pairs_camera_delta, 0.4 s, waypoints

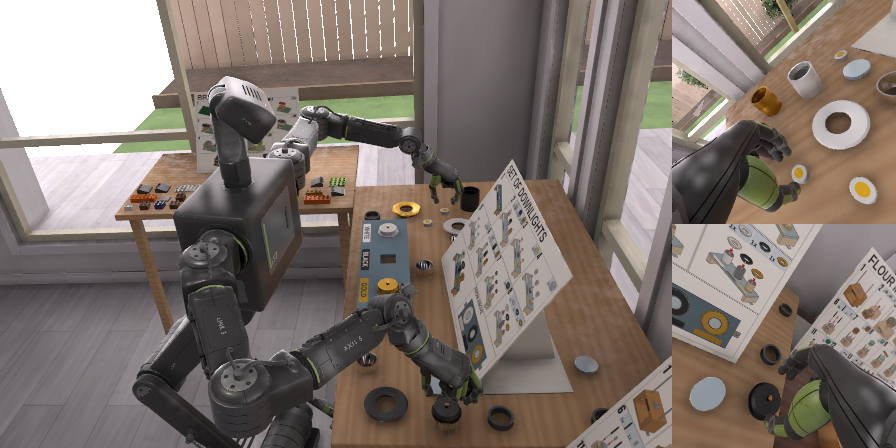R 213 320 1070, 7 85 52, 97 6 -24, 56, tips 15 12 125, 24 82 125, 6 83 126, -10 40 66, -22 39 59. L 340 -76 1761, 8 85 52, -99 1 13, 35, tips 15 -22 125, 24 -72 125, 6 -72 125, -10 -40 66, -21 -39 60. Base. Camera 1752, -8 -85 -52

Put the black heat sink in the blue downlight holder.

R: position x=-1 y=+26 z=+17 grip=-6 thumb thumb_x=+0 thumb_y=+5 thumb_z=+0 index index_x=+0 index_y=-5 index_z=+0 middle middle_x=+0 middle_y=-6 middle_z=+0 ring ring_x=+0 ring_y=+0 ring_z=+0 little little_x=+0 little_y=+1 little_z=+0 | L: position x=+0 y=+0 z=+0 thumb thumb_x=+0 thumb_y=+0 thumb_z=+0 index index_x=+0 index_y=+0 index_z=+1 middle middle_x=+0 middle_y=+0 middle_z=+0 ring ring_x=-1 ring_y=+0 ring_z=+0 little little_x=+1 little_y=+0 little_z=+0 | base forward=+0 left=+0 turn_left=+0.0
